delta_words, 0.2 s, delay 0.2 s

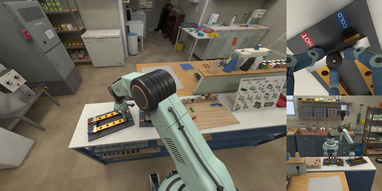R -160 645 412, 0 100 0, -59 0 -81, 37, tips 0 -27 146, 23 13 146, -23 13 146. Base. Head -6 47. Camera 715, 0 73 68, 100 0 0

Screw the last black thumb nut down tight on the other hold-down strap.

R right 0 close 14t500505500i497498500m503498500 B500500500 E499500
